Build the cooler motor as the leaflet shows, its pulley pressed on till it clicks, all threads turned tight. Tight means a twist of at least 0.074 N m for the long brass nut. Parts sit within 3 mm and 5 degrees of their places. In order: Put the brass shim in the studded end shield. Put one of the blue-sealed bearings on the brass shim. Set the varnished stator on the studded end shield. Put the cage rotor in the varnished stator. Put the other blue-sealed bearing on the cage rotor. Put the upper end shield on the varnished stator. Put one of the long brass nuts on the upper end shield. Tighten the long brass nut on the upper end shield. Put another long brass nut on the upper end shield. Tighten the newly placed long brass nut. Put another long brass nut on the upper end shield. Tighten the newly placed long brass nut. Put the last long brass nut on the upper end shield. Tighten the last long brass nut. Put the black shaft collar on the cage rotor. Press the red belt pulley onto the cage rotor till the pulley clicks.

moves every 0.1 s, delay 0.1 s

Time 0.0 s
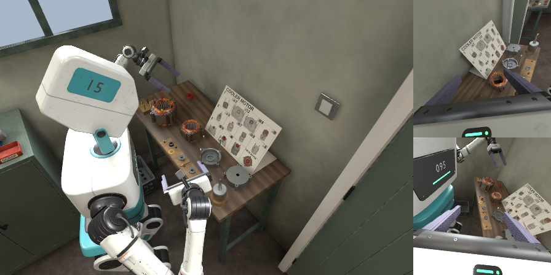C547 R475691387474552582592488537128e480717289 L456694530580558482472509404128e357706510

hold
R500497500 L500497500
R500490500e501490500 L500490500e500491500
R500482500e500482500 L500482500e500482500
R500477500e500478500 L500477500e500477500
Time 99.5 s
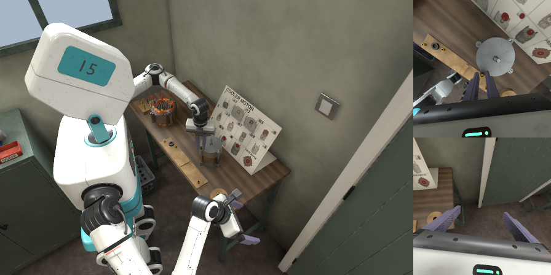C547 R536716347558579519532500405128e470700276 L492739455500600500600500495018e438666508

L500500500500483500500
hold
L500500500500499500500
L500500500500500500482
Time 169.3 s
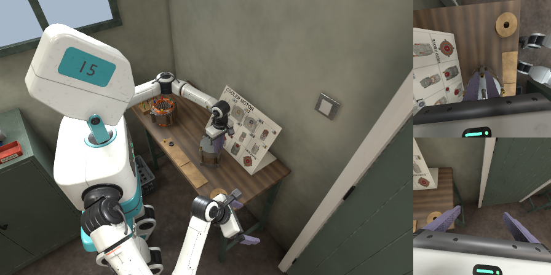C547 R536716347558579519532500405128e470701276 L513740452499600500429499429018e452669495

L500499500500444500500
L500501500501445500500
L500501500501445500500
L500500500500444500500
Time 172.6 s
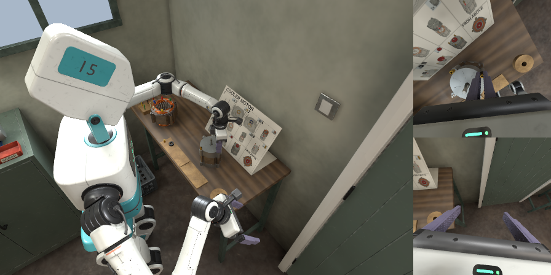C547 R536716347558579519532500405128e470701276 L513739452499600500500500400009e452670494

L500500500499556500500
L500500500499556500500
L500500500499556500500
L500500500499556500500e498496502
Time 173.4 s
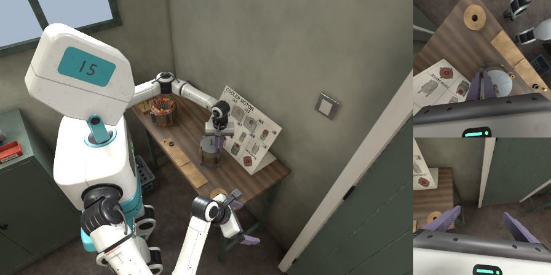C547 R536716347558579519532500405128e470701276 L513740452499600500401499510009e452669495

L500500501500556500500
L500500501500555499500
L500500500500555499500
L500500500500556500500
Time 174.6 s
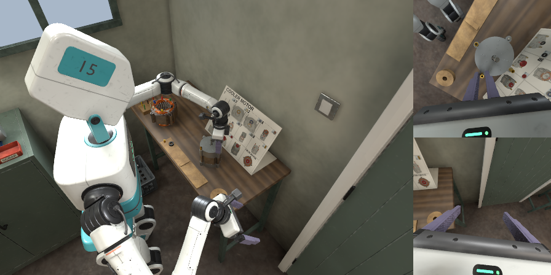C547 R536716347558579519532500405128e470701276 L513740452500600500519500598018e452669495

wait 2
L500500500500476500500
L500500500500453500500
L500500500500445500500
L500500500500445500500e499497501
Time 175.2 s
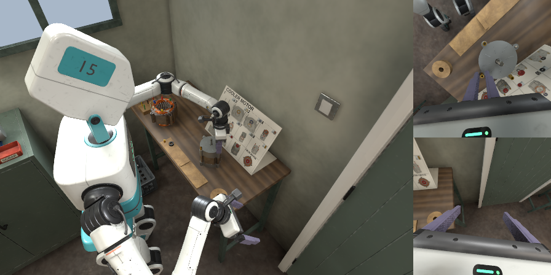C547 R536716347558579519532500405128e470701276 L513740452500600500484500599018e452670495

L500500500500445500500
L500500500500444500500
L500500500500444501500
L500500500500444501500
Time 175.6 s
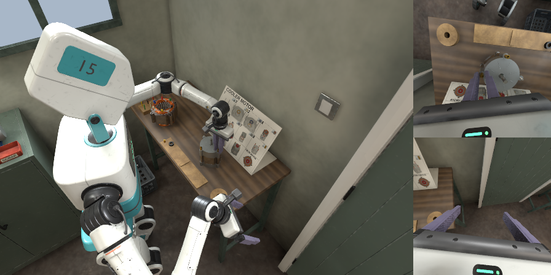C547 R536716347558579519532500405128e470700276 L513740452500600500416500555018e452669495

L500500500500444500500
L500500500500445500500
L500500500500445500500
L500500500500444500500
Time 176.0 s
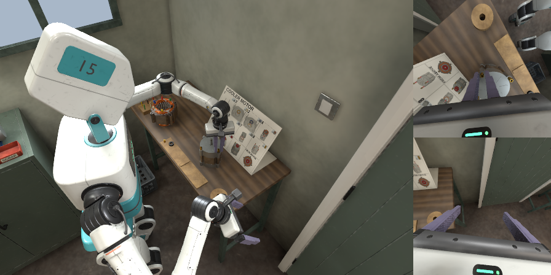C547 R536716347558579519532500405128e470700276 L513740452499600500403499474018e452670495

L500500500500444500500
L500500500500445500500e501496500
L500500500501445500500
L500499500501444500500
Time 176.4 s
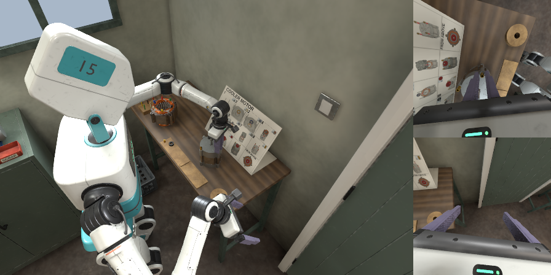C547 R536716347558579519532500405128e470701276 L513740452500600499445499416018e452669495

L500500500500444500500
L500501500500444500500
L500500500500444500500
L500500500500445500500
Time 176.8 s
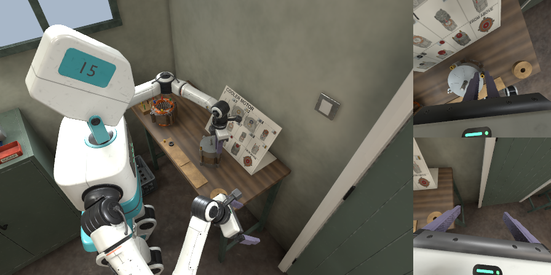C547 R536716347558579519532500405128e470701276 L513740452500600500536500407018e452669495

L500500500500445501500
L500500500500444501500
L500500500500444500500
L500500500500446500500
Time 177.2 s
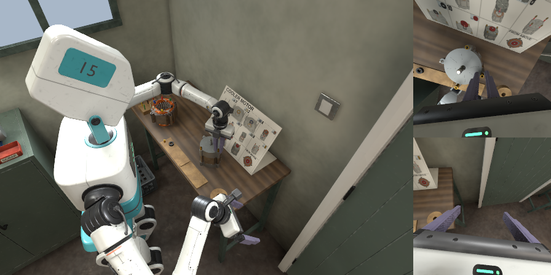C547 R536716347558579519532500405128e470701276 L513740452499600500593501464018e452670495

L500500500500456500500
L500500500500469500500
L500500500500483500500
hold
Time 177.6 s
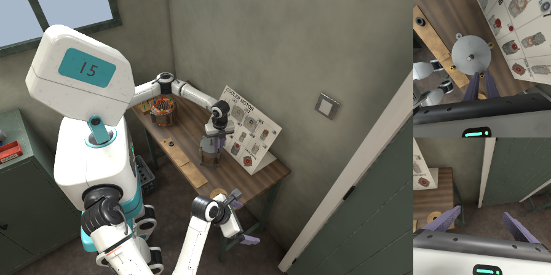C547 R536716347558579519532500405128e470701276 L513740452500600499597500524018e452670495

hold
L500500500500501501482
hold
L500500500500500500500
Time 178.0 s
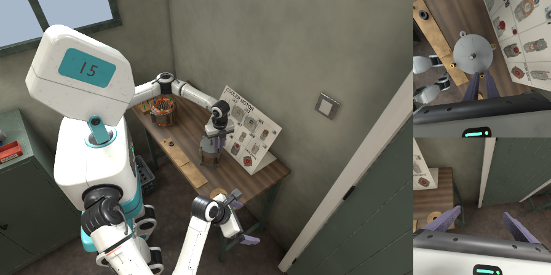C547 R536716347558579519532500405128e470701276 L513740452499600499594501533018e452670495

hold
hold
hold
L500500500500504500500
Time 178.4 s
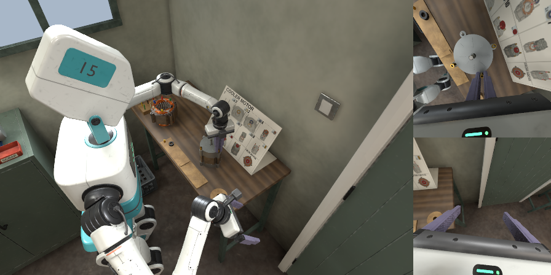C547 R536716347558579519532500405128e470701276 L513740452499600499594501533009e452670495

L500500500500523500500
L500500500500544500500
L500500500500554500500
L500500500500555499500
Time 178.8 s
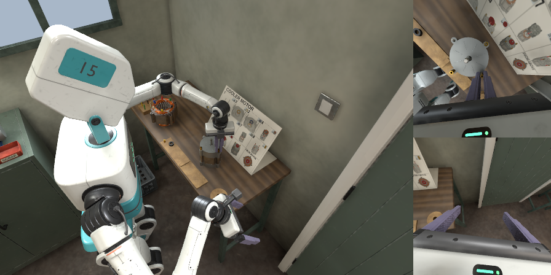C547 R536716347558579519532500405128e470701276 L513740452499600500600501500009e452670495

L500500500500555499500
L500500500500556500500
L500500500500556500500
L500500500500556500500e500495500
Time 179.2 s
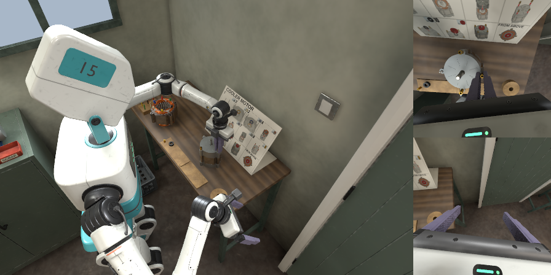C547 R536716347558579519532500405128e470701276 L513740452500600500567500426009e452670495

L500500500500556500500
L500500500499555500500
L500500500499555500500
L500500500499556500500
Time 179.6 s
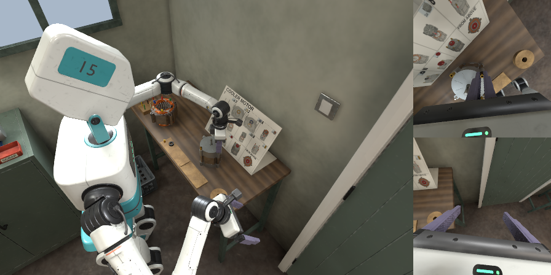C547 R536716347558579519532500405128e470701276 L513740452500600500500500400009e452669494

L500500500500556500500
L500500501500555500500
L500500501499555500500
L500500501499556500500
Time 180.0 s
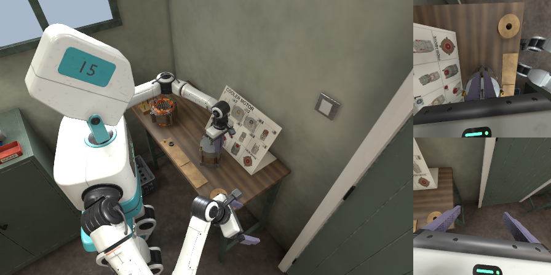C547 R536716347558579519532500405128e470701276 L513740452499600500419500441009e452669494

L500500501499556500500
L500500501500556500500
L500500501500555499500
L500500501500555499500
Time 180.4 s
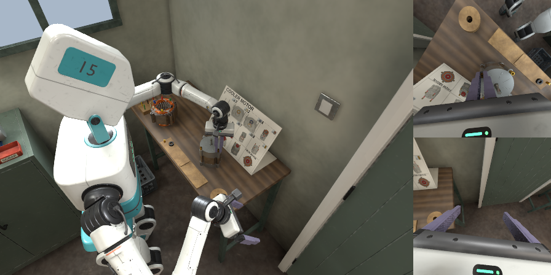C547 R536716347558579519532500405128e470701276 L513740452499600500402499521009e452670494

L500500501500556500500
L500500501500556500500
L500500501500556500500
L500500501500554500500e500496500
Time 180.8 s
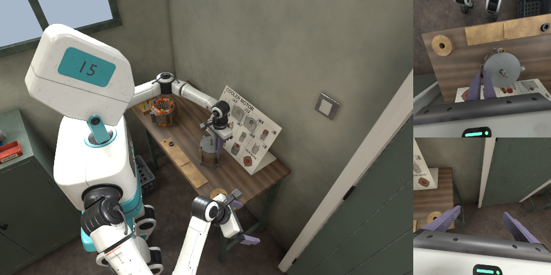C547 R536716347558579519532500405128e470701276 L513740452499600500450500587009e452670495

L500500500500544499500
L500500500500531499510
L500500500500516500509
L500500500500505500500
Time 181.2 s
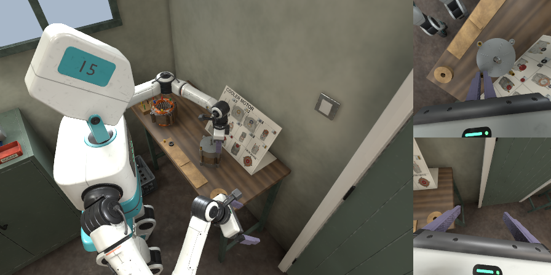C547 R536716347558579519532500405128e470701276 L513740452500600500513500599009e452669495

hold
hold
hold
hold
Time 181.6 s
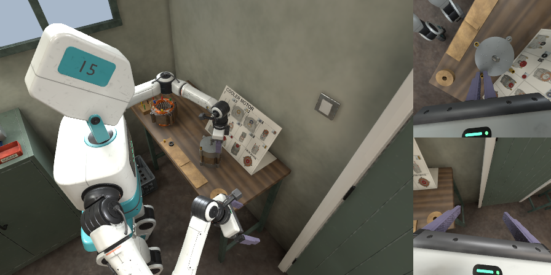C547 R536716347558579519532500405128e470701276 L513740452500600500518500598009e452669495

hold
hold
hold
L500500500500477500500
L500500500500454500500
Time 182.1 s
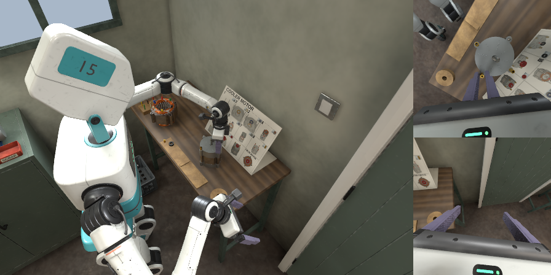C547 R536716347558579519532500405128e470701276 L513740452500600500513500599018e452669495

L500500500500445500500
L500500500500445500500
L500500500500445500500
L500500500500444500500
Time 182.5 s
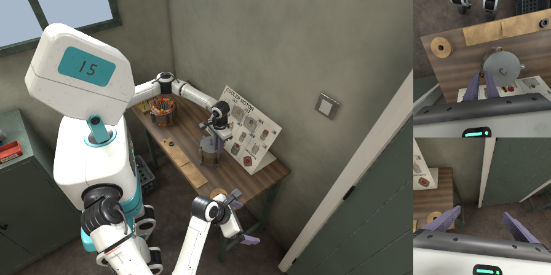C547 R536716347558579519532500405128e470701276 L513740452500600500437500578018e452669495

L500500500500444500500
L500500500500444500500
L500500500500444500500e499497501
L500500500500445500500
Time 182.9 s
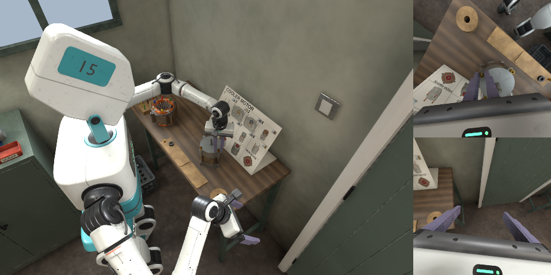C547 R536716347558579519532500405128e470701276 L513740452500600500400500505018e452670495

L500499500500445500500
L500500500500444500500
L500500500500444500500
L500500500500444500500
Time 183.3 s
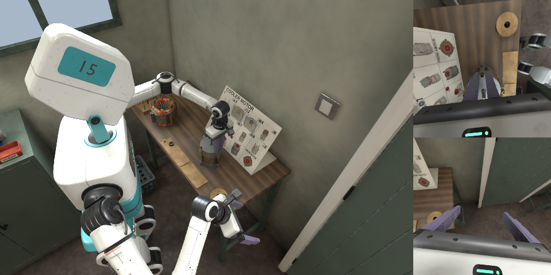C547 R536716347558579519532500405128e470701276 L513740452500600500422500437018e452669495

L500500500500445500500
L500500500500445500500
L500500500500444500500
L500500500500444500500
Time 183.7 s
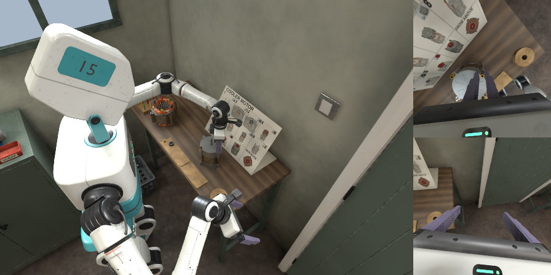C547 R536716347558579519532500405128e470701276 L513740452500600500505500400018e452670495

L500500500500445500500
L500500500500445500500e500498500
L500500500500444501500
L500501500500444501500
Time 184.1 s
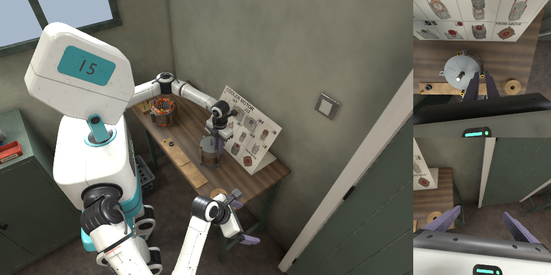C547 R536716347558579519532500405128e470700276 L513739452500600500578500437018e452670495

L500501499500444500500
L500500500501446500500
L500499500500456500500
L500500500500469500500
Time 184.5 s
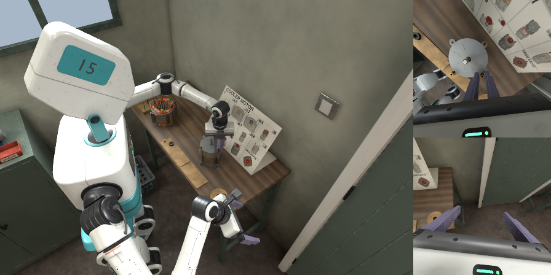C547 R536716347558579519532500405128e469700276 L513740452500600500599500513018e452670495

L500500500500483500500
hold
hold
L500500500500500500482
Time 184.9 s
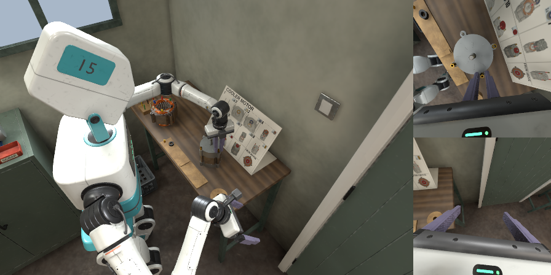C547 R536716347558579519532500405128e469700276 L513740452500600500594500534018e451671495

hold
hold
hold
hold
hold
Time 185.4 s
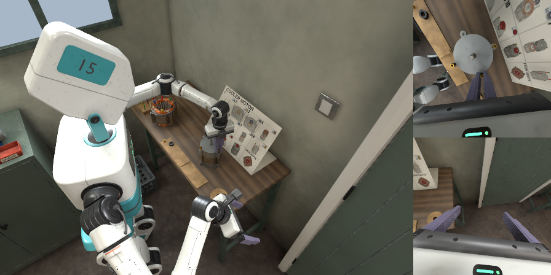C547 R536716347558579519532500405128e469700276 L513740452500600500594500534009e451671495

L500500500500504501500
L500500500500524500500
L500500500500544500500
L500500500500553500500
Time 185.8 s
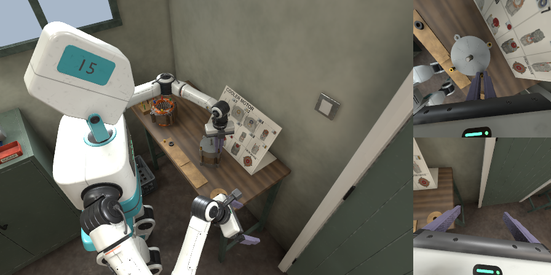C547 R536716347558579519532500405128e469700276 L513740452500600500599500510009e452671495

L500500500500555500500
L500500500500556500500
L500500500500556500500
L500500500500556500500
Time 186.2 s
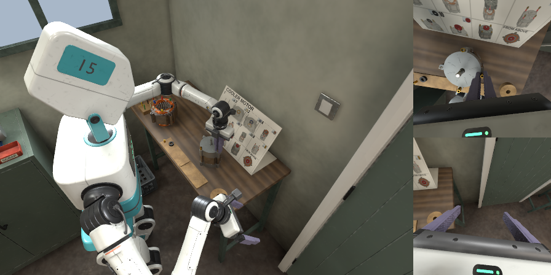C547 R536716347558579519532500405128e469700276 L513740452499600500575500434009e452670494

L500500500499556500500
L500500500499556500500
L500500500499555500500
L500500500500555500500e498496502
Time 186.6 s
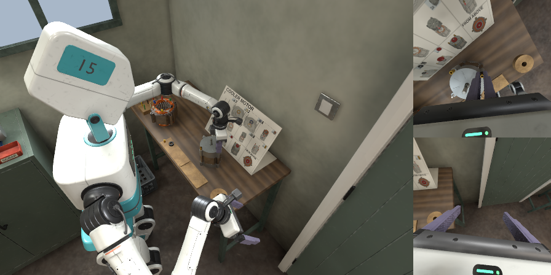C547 R536716347558579519532500405128e469700276 L513740452499600500500500400009e452670494

L500500500499556499500
L500500500499556500500
L500500500500556500500
L500500501500555500500
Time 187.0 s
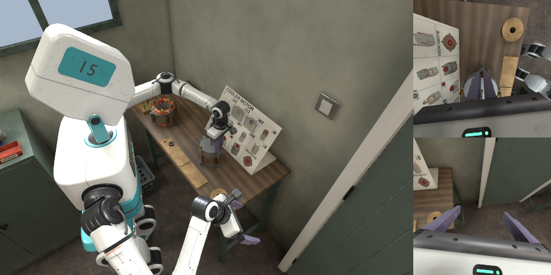C547 R536716347558579519532500405128e470701276 L513740452499600500426499433009e452669495

L500500501500555500500
L500500501500556500500
L500500501499556500500
L500500501499556500500
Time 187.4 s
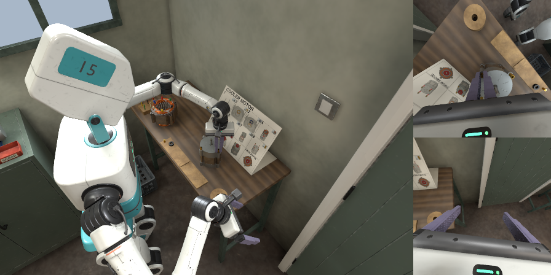C547 R536716347558579519532500405128e470701276 L513740452499600500401499510009e452670494

L500500501500555500500
L500500501500555499500
L500500501500556499500
L500500501500556500500
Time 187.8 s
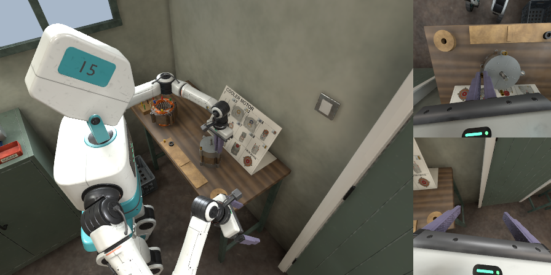C547 R536716347558579519532500405128e470701276 L513740452500600499440500580009e452670495

L500500500500553500500
L500500500500536500500
L500500500500517500500
L500500500500506500500
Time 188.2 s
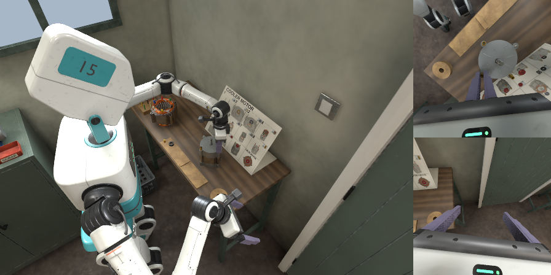C547 R536716347558579519532500405128e470701276 L513740452499600499499501600010e452670495

hold
hold
L500500500500501500514
hold
hold
